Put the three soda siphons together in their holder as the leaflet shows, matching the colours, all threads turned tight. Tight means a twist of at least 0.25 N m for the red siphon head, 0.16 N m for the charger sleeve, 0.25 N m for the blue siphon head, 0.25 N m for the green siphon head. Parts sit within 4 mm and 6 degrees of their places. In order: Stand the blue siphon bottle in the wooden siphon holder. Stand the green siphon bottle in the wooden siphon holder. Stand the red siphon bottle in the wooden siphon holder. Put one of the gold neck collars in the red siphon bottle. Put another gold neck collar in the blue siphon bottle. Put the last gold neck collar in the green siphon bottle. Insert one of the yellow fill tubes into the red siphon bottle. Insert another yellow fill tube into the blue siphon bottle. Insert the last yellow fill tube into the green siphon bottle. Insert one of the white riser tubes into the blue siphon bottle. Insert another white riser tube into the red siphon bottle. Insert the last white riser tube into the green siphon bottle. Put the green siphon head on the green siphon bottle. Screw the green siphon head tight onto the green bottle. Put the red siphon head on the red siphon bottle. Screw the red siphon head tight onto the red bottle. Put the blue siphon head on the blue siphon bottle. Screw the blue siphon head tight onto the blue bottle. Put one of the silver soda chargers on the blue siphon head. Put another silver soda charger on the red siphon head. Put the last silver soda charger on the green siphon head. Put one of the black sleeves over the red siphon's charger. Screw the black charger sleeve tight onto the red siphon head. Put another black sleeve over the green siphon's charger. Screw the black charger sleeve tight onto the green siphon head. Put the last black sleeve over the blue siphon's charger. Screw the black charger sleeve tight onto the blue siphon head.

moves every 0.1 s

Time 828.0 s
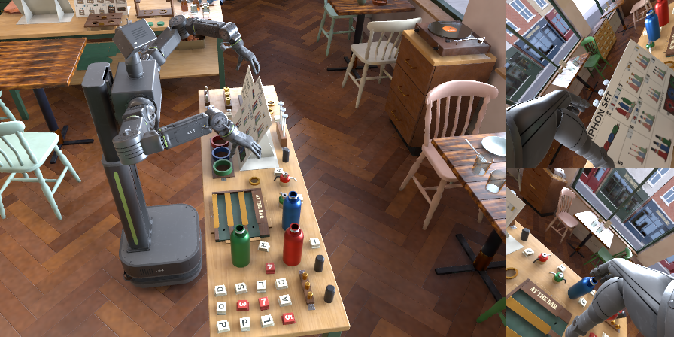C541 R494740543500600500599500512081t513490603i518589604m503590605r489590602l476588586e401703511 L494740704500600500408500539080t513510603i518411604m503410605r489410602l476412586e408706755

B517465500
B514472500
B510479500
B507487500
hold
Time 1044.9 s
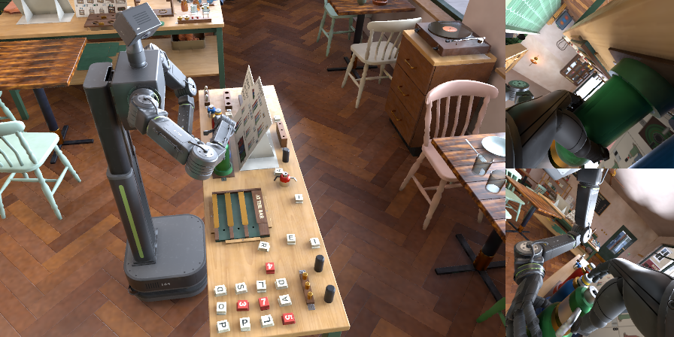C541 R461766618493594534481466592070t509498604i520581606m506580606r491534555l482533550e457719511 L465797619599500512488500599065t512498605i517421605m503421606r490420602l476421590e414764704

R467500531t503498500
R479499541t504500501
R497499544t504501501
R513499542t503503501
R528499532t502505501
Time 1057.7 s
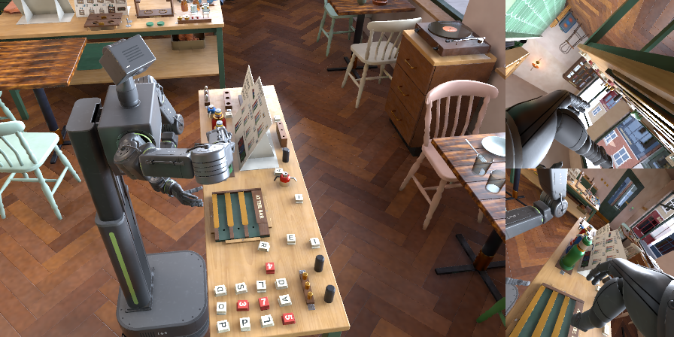C541 R472750547499600500512500599058t513504604i520574605m505575605r491533556l482532550e472677459 L447797544599500511489500599080t512508604i518414605m503413605r489413603l477417588e407769635

B498437499
B499440499
B499444499
B499448500
B499454500
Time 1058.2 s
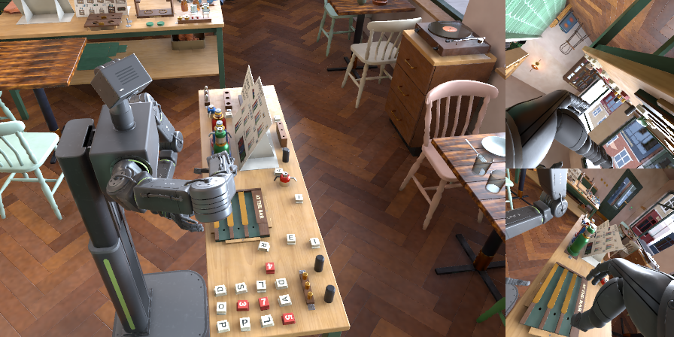C541 R475750516499600500512500599058t513504604i520574605m505575605r491533556l482532550e474677427 L450797513599500511489500599080t512508604i518414605m503413605r489413603l477417588e411769604

B499460499
B499467499
B499474500
B499482500
B500490500
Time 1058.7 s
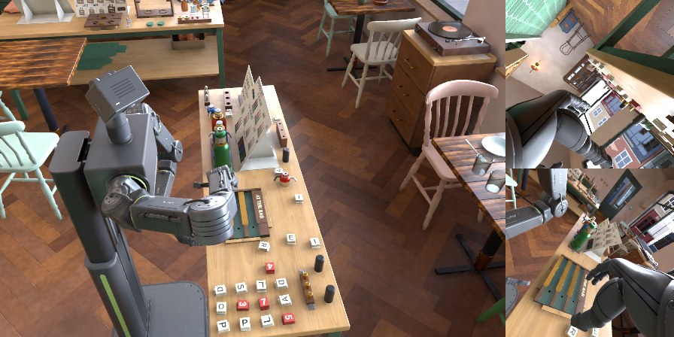C541 R476750501499600501513500599058t513504604i520574605m505575605r491533556l482532550e476677411 L451797498599500511489500599080t512508604i518414605m503413605r489413603l477417588e412769587

hold
hold
hold
hold
hold
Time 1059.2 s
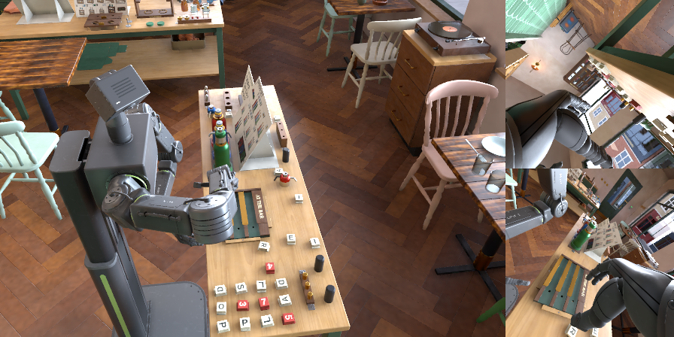C541 R476750501499600500513500599058t513504604i520574605m505575605r491533556l482532550e476677410 L451797499599500511489500599080t512508604i518414605m503413605r489413603l477417588e412769586

hold
hold
hold
hold
Li500499500
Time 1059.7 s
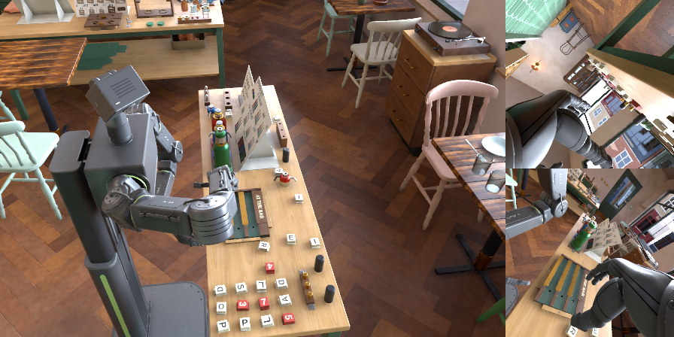C541 R476750501499600500513500599058t513504604i520574605m505575605r491533556l482532550e476677410 L451797499599500511489500599080t512508604i518414605m503413605r489413603l477417588e412769586

Lt500501500i501498500m501499500r500515500l500501500
Lt500502499i502498499m501498500r501537490l502526503
Lt501503499i502498499m502498500r502550466l505547487
Lm501498500r502534458l505544464
Lt500501500l501521462
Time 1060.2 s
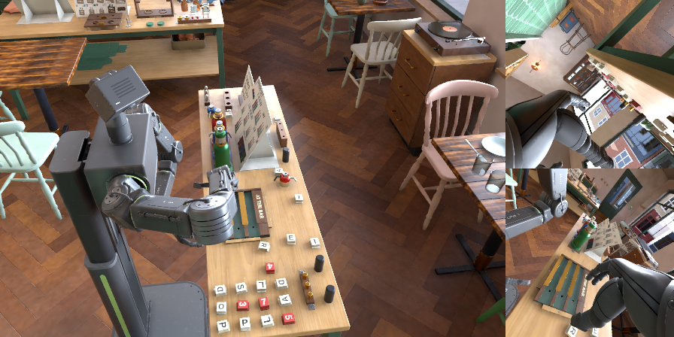C541 R476750501499600500513500599058t513504604i520574605m505575605r491533556l482532550e476677410 L451797499599500511489500599080t513510603i520412604m505411605r491466566l481468565e412769586

Lr501502487l501503478
Li500499500r500501494l501498492
R499500499 L499499500t500498501i500505501m500502500r500500496l501500496
R502504491500499500500 L496494504500498503500t500493501i500512501m500508499
R505509480500498500500 L495489509501496507500t500489501i500513501m500511500
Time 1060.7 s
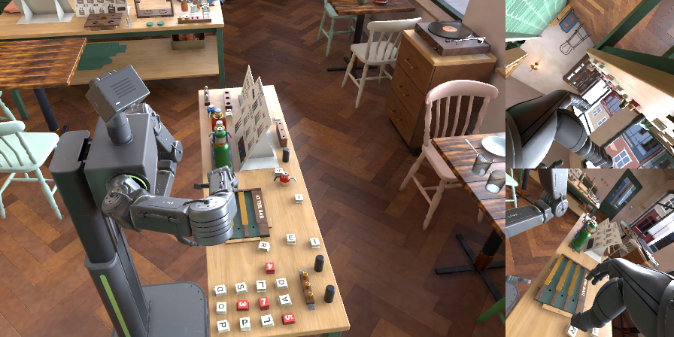C541 R476751500499600500512500599058t513504604i520574605m505575605r491533556l482532550e476677409 L451796499599501512488499599075t513506604i520420605m505416605r492466556l482467550e412769586

R510516465500497500500 L509490521502492514500t500491501i500505500m500512500
R514522453500496500500e478531453 L528494532503489521500t500495500i500503500m500505500
R517526444500495500500e470543445 L545499540502486525500t500496500m500504500
R519528439500495500500e464545446 L553502544501485528500t500499500i500501500m500501500
R519529436499494500500e461538453 L557503545500484528500t500489500i500506500m500507499r500500498l500500499
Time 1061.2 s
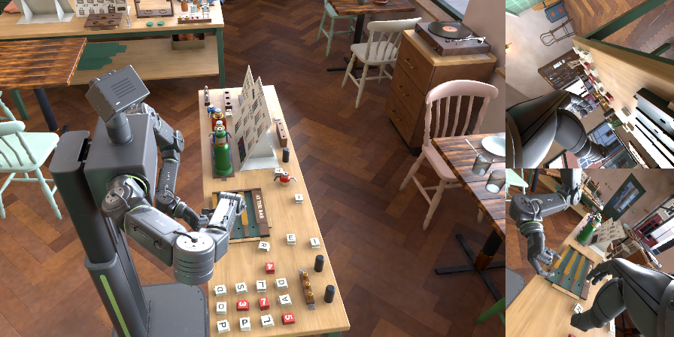C541 R483760480499600501506499600058t513504604i520574605m505575605r491533556l482532550e467689392 L464796513591530528474491596060t513498605i520425605m505425605r492466556l482467550e413764594

R519530436499494499500e461531461 L558503546499483528500t500498500i500501500m500501500r500500499l500499500
R519530436499494499500e462526467 L558503546498482529500l500500501
R519530436499494499500e465522473 L558503547497481529500l500500501
R519530436499494500500e471519480 L559503547495480529500
R519530436499494500500e475516485 L559503547494478527500
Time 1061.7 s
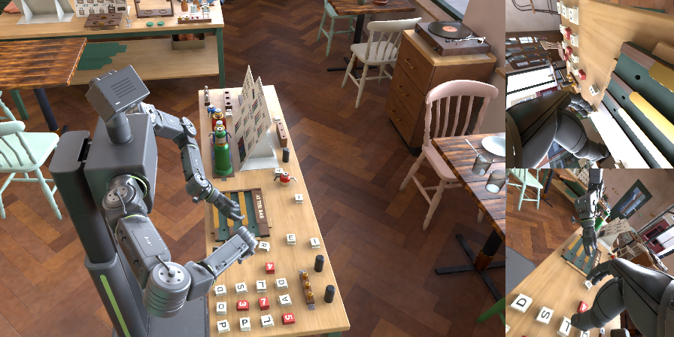C541 R491772455500600501498499600058t513504604i520574605m505575605r491533556l482532550e452700379 L487799532564561547456479587057t513495605i520426605m505426605r492466555l482467550e425754601

R520529436499494500500e482512489 L555502546491474525500
R520529437499494499500e488511494 L550500544489469521500
R519528439499495499500e494508497 L543499540488465517500
R518527442499495499500 L537498537487463512500
R515522451499496499500 L532498534487462508500
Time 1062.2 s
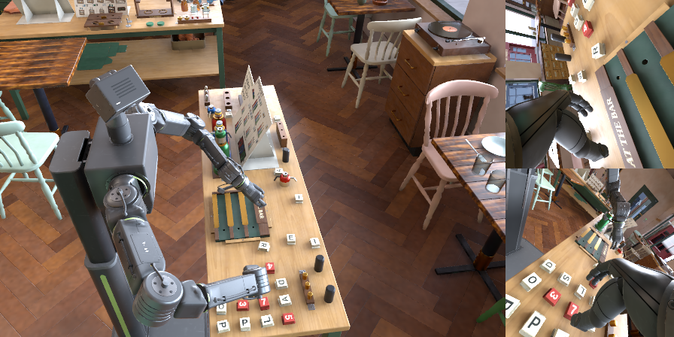C541 R498783431500600501491499600058t513504604i520574605m505575605r491533556l482532550e446704376 L505800548523581555428476565057t513496605i520426605m505426605r492466555l482467550e435748601

R511517462499496499500 L528498533488462505500
R507510477 L525498532488462503500
R503505488 L523498532489461501500
L521498532489461499500
R499499499500500500500 L520498531489461497500e508502492
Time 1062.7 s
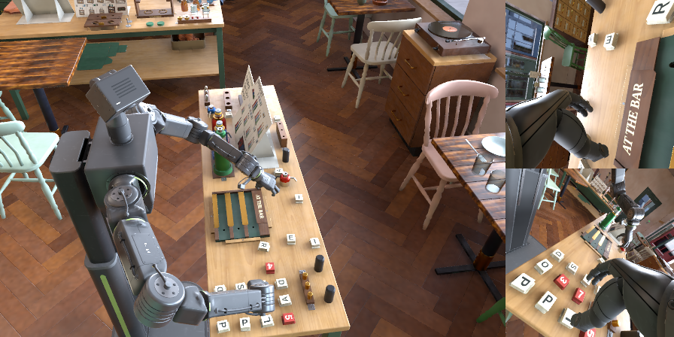C541 R501787423500600500488500599058t513504604i520574605m505575605r491533556l482532550e447706376 L515800561493589544405481523057t513496605i520426605m505426605r492466555l482467550e439749597

R499499500 L520497531489461496500
L520497531490461495500
L520497531491461494500e510500491
L520498531491461493500e513494495
L519497532492461492500e516487498
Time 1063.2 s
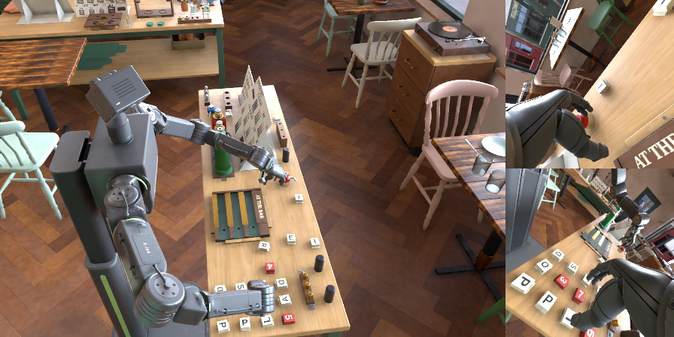C541 R501787423500600500488500599058t513504604i520574605m505575605r491533556l482532550e447706376 L523799572480595523405487473057t513496605i520426605m505426605r492466555l482467550e442749594

L519497532493461491500e518483500
L519497532494461490500e518482499
L519498532494461489500e519482497
R499499501 L519499532495461489500e519484493
L518499531496462488500e520486490
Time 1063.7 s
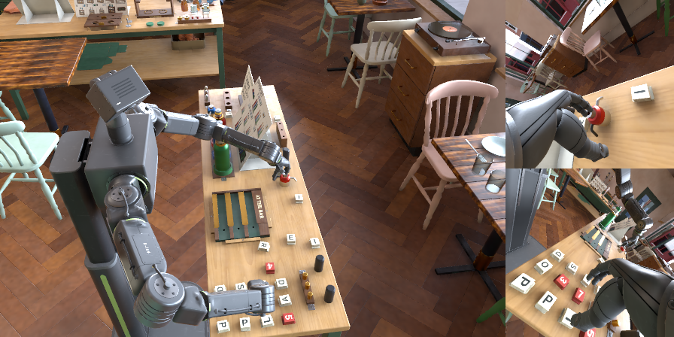C541 R501787423500600500488500599058t513504604i520574605m505575605r491533556l482532550e447706376 L531799584486599505430493429057t513496605i520426605m505426605r492466555l482467550e449743593

L518501530498463488500e520489486
L516502529499464488500e520492482
L514503524500469490500
L510503519501476492500
L506502512501485495500
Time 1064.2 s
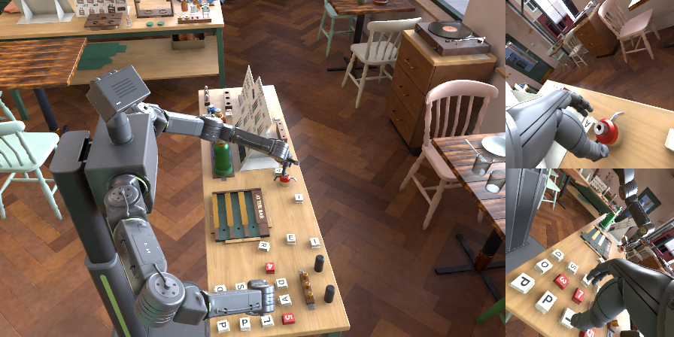C541 R501787423500600500488500599058t513504604i520574605m505575605r491533556l482532550e447706376 L537800593498600500466499406057t513496605i520426605m505426605r492466555l482467550e456739587

hold
hold
hold
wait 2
L496508502
L493517504
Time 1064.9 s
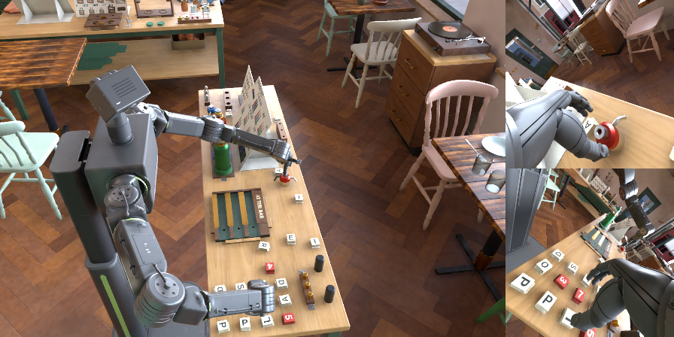C541 R501787423500600500488500599058t513504604i520574605m505575605r491533556l482532550e447706376 L538801594500600500470500405057t513496605i520426605m505426605r492466555l482467550e457740585

L493525504
L495530503
L496531501
L497529501
L498523500
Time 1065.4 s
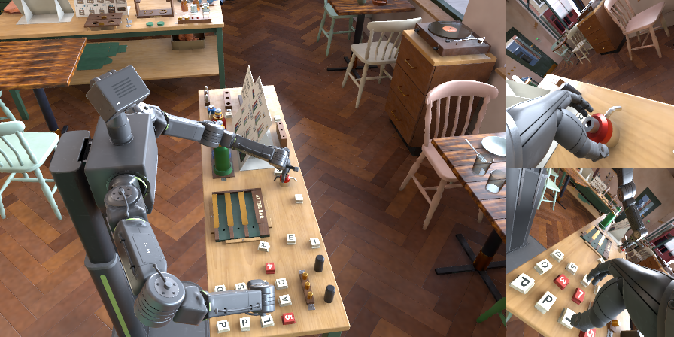C541 R501787423500600500488500599058t513504604i520574605m505575605r491533556l482532550e447706376 L536812595500600500470500405057t513496605i520426605m505426605r492466555l482467550e457743581

L499517500t500498500i500503500m500503500
L498510501t500495500i500505500m500505500
Lm500505500
L498501501t500496500i500505500m500505500
Lt500496500i500505500m500505500
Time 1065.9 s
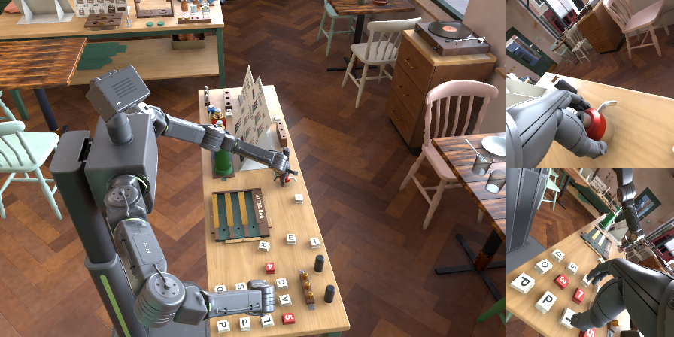C541 R501787423500600500488500599058t513504604i520574605m505575605r491533556l482532550e447706376 L536817595500600500470500405047t513491605i520431605m505431605r492466555l482467550e458744578

Lt500496500i500505500m500505500
Lt500496500i500499500m500505500
Li500502500m500502500
Lt501487498i500506499m500505498r500500498l500500498
Lt501479496i499511498m500509497
L499497500t502477495i499511498m500510497r500500497l501500498
L499487500t502477495i499513498m500512497l501499498
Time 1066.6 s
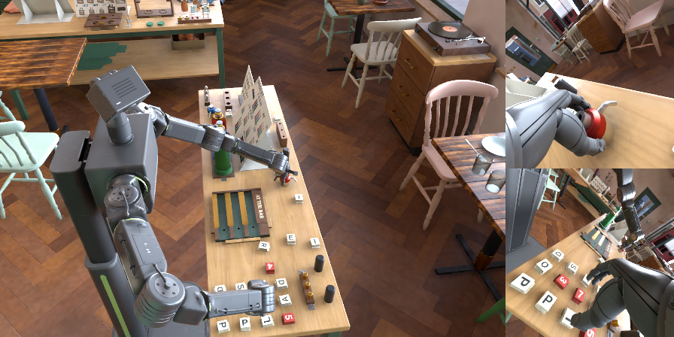C541 R501787423500600500488500599058t513504604i520574605m505575605r491533556l482532550e447706376 L536817595500600500470500405040t513487604i520434605m505435605r492466553l482467548e458744578

L499473500r500500498
L498458501500504499500r500500498l500500498
L498446501500510500500r500500498l500500498e488484538
L498438501500520500500
L498432501499529500500t502477495r500500498l500500498
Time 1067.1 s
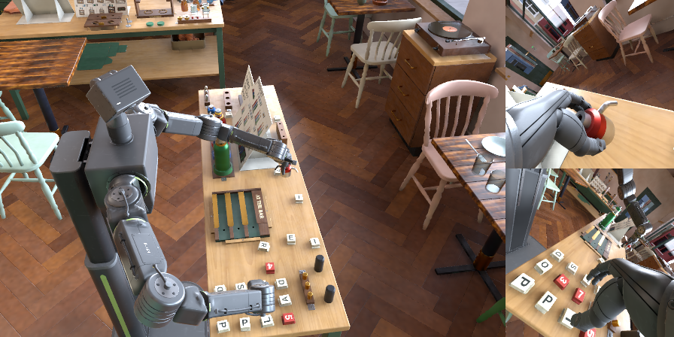C541 R501787423500600500488500599058t513504604i520574605m505575605r491533556l482532550e447706376 L537799595501600501458501409040t513488605i520435605m505436605r492466550l482466545e454740589

L498430500499536500500
L498429500500540500500
L498428500500542500500
L498428500500542500500r500499499l500499499e482466532
L498429501500541500500e485466527
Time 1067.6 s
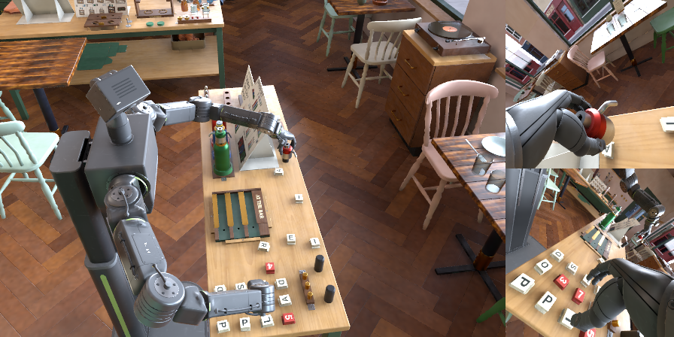C541 R501787423500600500488500599058t513504604i520574605m505575605r491533556l482532550e447706376 L536772595500600500418500443040t513488605i520435605m505436605r492466548l482466544e445730606

L499433501500539500500e488468521
L499444501499533500500
L499456500499525500500r500499499l500499499
L499472500499516500500
L499484500
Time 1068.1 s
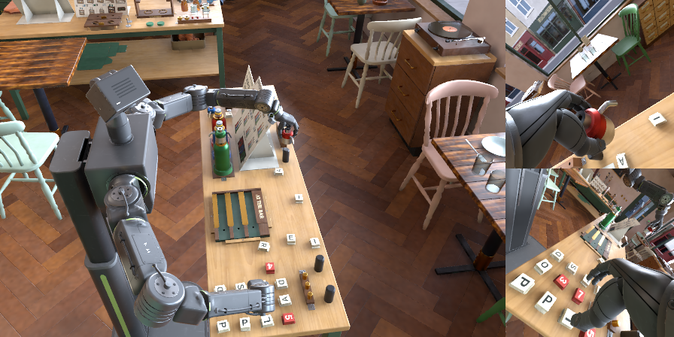C541 R501787423500600500488500599058t513504604i520574605m505575605r491533556l482532550e447706376 L536754595500600500403500477040t513488605i520435605m505436605r492465547l481465543e441720612

hold
hold
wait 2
L499498500
R499494500e503493501 L499494500e501495499
R499486500e503485501 L499485500e501486499
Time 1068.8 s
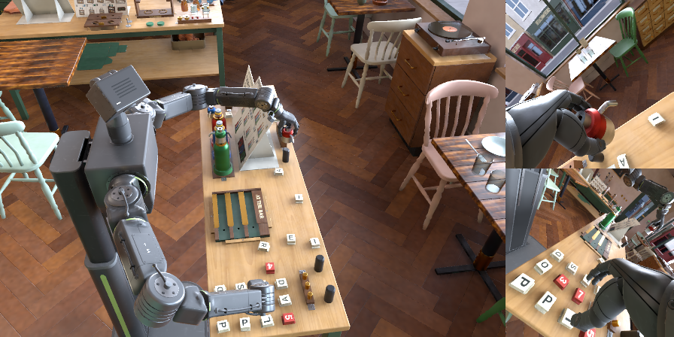C541 R501787423500600500488500599058t513504604i520574605m505575605r491533556l482532550e447706376 L536753595500600500402500479040t513488605i520435605m505436605r492465547l481465542e441719612

R499476500e502477501 L498476500e501477499
R498469500e501471501 L498469500e501471499
R498467500e501469501 L498467500e501469499
R498470500e503469502 L499470500e501470499
R499478501e504477502 L499478500e501478499
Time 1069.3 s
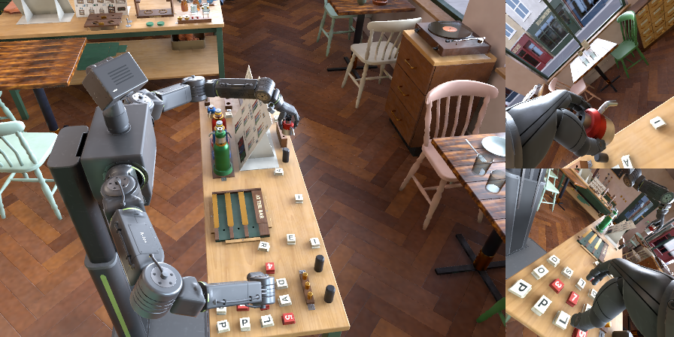C541 R501776423500600500488500599058t513504604i520574605m505575605r491533556l482532550e447695376 L536742595500600500402500479040t513488605i520435605m505436605r492465547l481465542e441709612

hold
hold
hold
hold
hold
hold
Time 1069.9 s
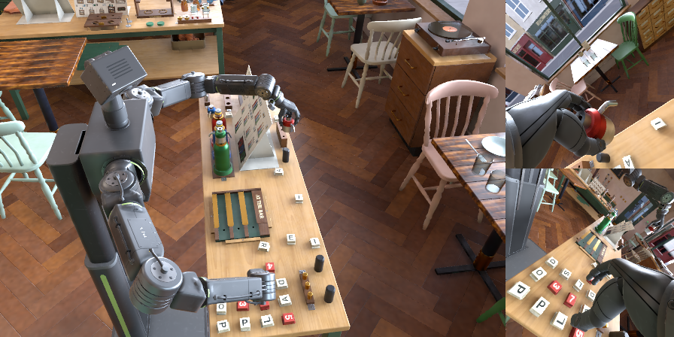C541 R501773423500600500488500599058t513504604i520574605m505575605r491533556l482532550e447692376 L536739595500600500402500479040t513488605i520435605m505436605r492465547l481465542e441706612

hold
B500501500
B499506500
B498512500
R498498502 B498519500
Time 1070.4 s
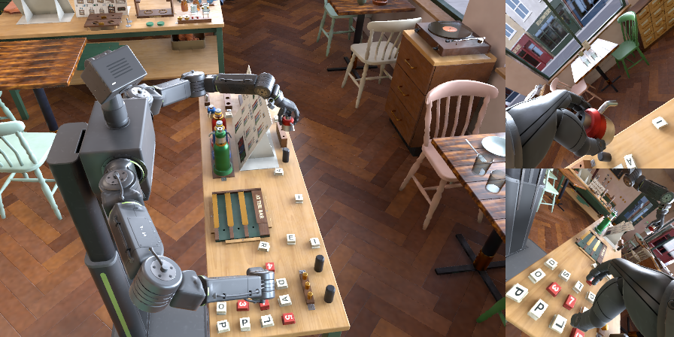C541 R500773426500600501488499599058t513504604i520574605m505575605r491533556l482532550e446692379 L536739598500600500402500479040t513488605i520435605m505436605r492465547l481465542e441706615

B497526500
B495533500
B495539500
B494544500
B493549500
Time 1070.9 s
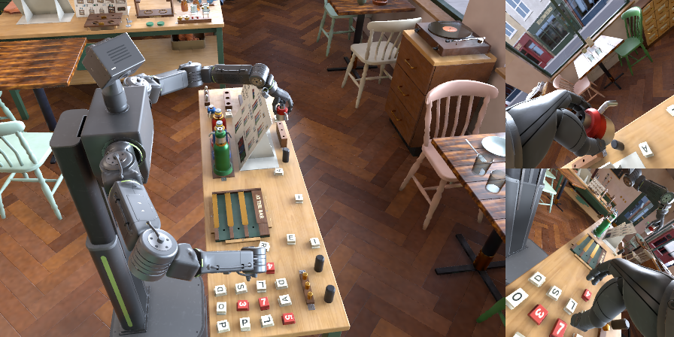C541 R495773446500600500488500599058t513504604i520574605m505575605r491533556l482532550e442692397 L530739618500600500402500479040t513488605i520435605m505436605r492465547l481465542e436706633

B493554500
B493558500
B492561500
B491564500
B491566500
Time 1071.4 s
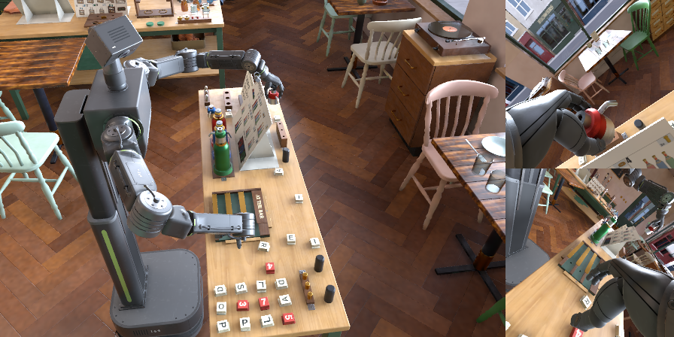C541 R487773478500600500488500599058t513504604i520574605m505575605r491533556l482532550e434692428 L522739651500600500402500479040t513488605i520435605m505436605r492465547l481465542e428706664

B491568500
B491569500
B491569500
Lt503476495i498513498r499499500 B491568500
B491567500
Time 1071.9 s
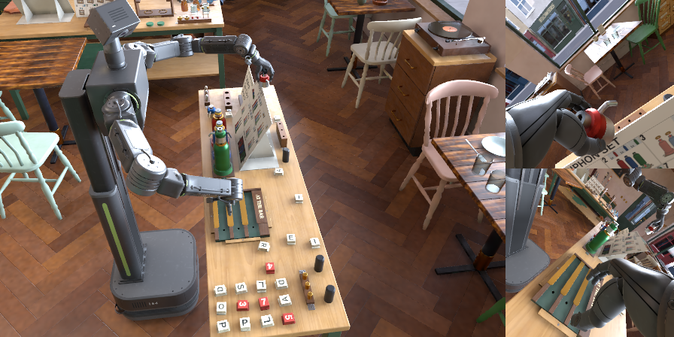C541 R477773515500600500488500599058t513504604i520574605m505575605r491533556l482532550e424692465 L513739687500600500402500479040t513488605i520434605m505436605r491464547l481465542e419706701

B491565499
B492562499
B492558500
B493554500
B493550500
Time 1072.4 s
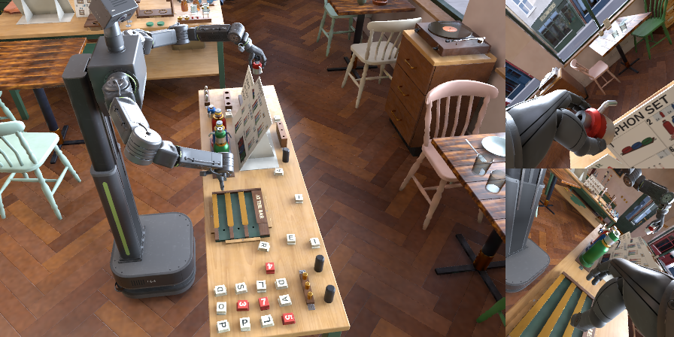C541 R469773546500600500489500599058t513504604i520574605m505575605r491533556l482532550e416692497 L505739719500600500402500479040t514488605i520434605m505436605r491464547l481465542e411706733

B494545500
B495540500
B496534500
B496527500
B497520500
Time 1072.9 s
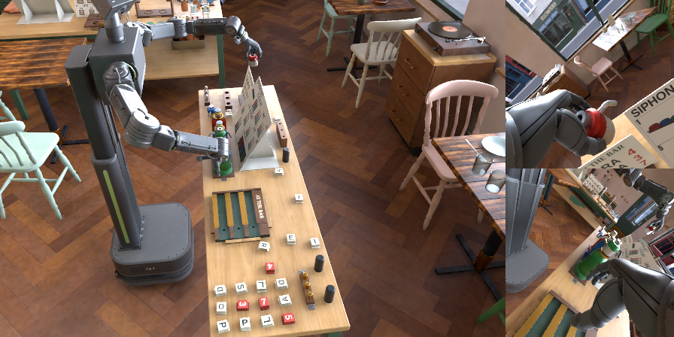C541 R464773565500600500489500599058t513504604i520574605m505575605r491533556l482532550e411692517 L500739738500600499402500479040t514488605i520434605m505436605r491464547l481465542e405706753

Lt501476494 B498514500
B499507500
hold
hold
R493502508500499497500t500498500i500503500m500503500 L494501489500504500500
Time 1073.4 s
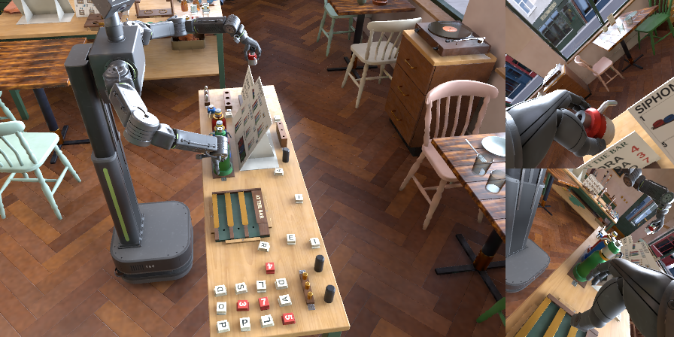C541 R464773567500600500489500599058t513504604i520574605m505575605r491533556l482532550e410692521 L499739739500600500402500479040t513487604i520434605m505436605r491464547l481465542e404706757

R486504520500498494500t500492500i500509500m500508500 L487504479500508500500
R476508536500497490500t500489500i500511500m500512500 L478507466500513500500
R469511547501495486500m500509500 L472510455500518500500
R464513554501494484500 L468512446500521500500t500477495i499513498
R462513557502494482500e499510501 L467513441500523500500
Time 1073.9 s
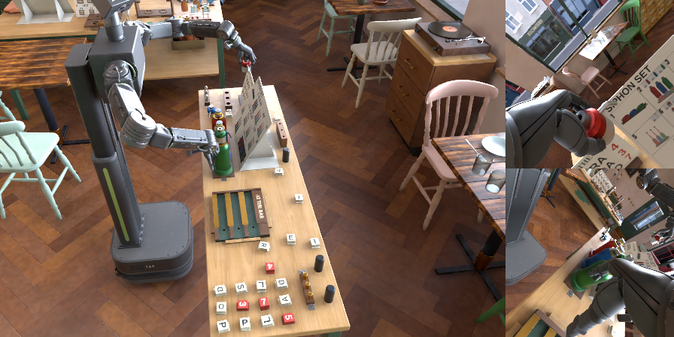C541 R455777582516599500483503599081t513492604i520586605m505587605r491533556l482532550e407693519 L491743724500600500400500499040t513487604i520434605m505436605r491464547l481465542e401708758

R461513559502494482500e504513503 L466514439500523500500
R460513561503493481500 L465514438499524500500
R459513562504492482500 L465515438499524501500
R458512564505492482500 L464515438499524501500
R458513564506492482500 L464515438500524501500e507511492
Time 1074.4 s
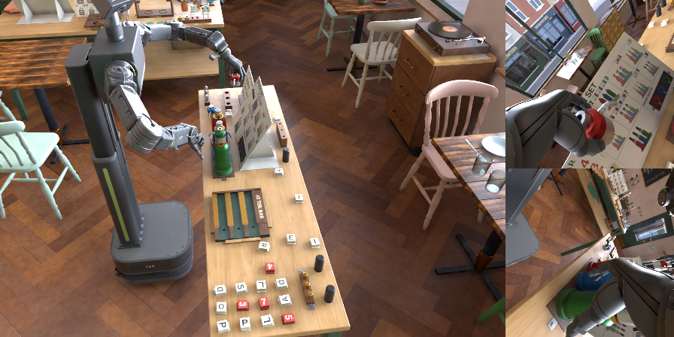C541 R440784605539592504475507597081t513492604i520586605m505587605r491533556l482532550e411700522 L477749700500600501405500530040t512487604i520435605m505436605r491464547l481465542e399711758

R459513564506493481500 L465514437500524500500e509511491
R462513563507494479500 L464514437500524500500e512512488
R466513563508495477500 L465514437499524500500e514514485
R474512562510498473500 L466515441499523500500
R484511560512501469500 L469517446499521500500t503477495
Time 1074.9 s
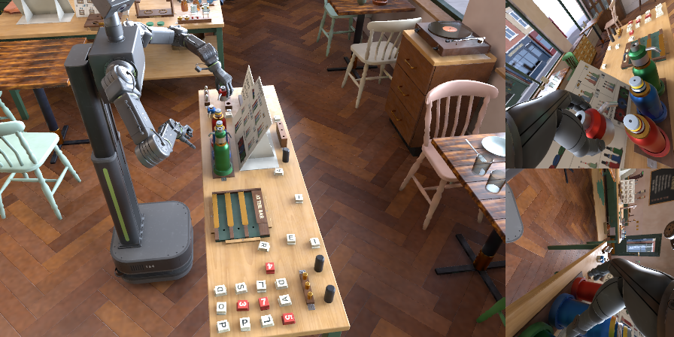C541 R429789630563576515469507595081t513492604i520586605m505587605r491533556l482532550e412724531 L464755676501600501419500559040t512487604i520435605m505436605r491464547l481465542e404716753

R496509553513505466500 L475519459499516501500
R506507546514507465500 L483520472500511501500
R513506539513509464500 L490514485500506500500
R518506536512510464500 L495508493
R519508535510510466500
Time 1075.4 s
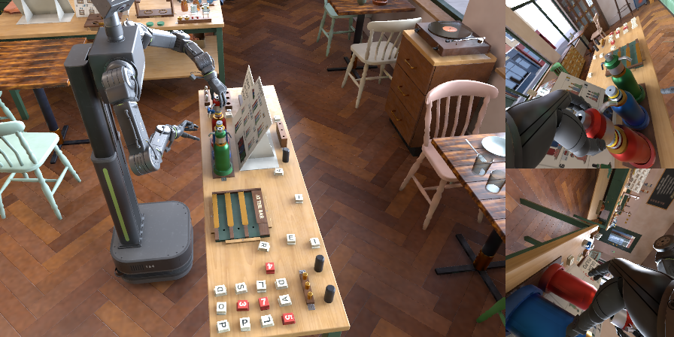C541 R434791648592536517481502598081t513492604i520586605m505587605r491533556l482532550e398748545 L459761667500600501427500568040t513488604i520435605m505436605r491464547l481465542e406721749

R519511537509509469500
R516513538507506474500
R514515538505504478500
R510515535503502483500
R507513529502501488500
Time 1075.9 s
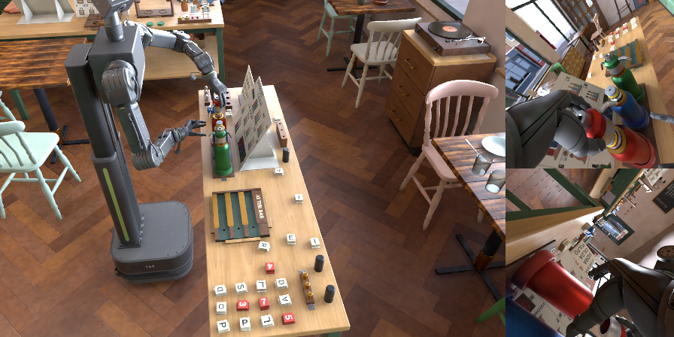C541 R440795662599504512488499599081t513492604i520586605m505587605r491533556l482532550e393759565 L459761667500600501427500568040t513488604i520435605m505436605r491464547l481465542e406722749

R504509519
R502504510500500497500
hold
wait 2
R499500499
Ri499501500
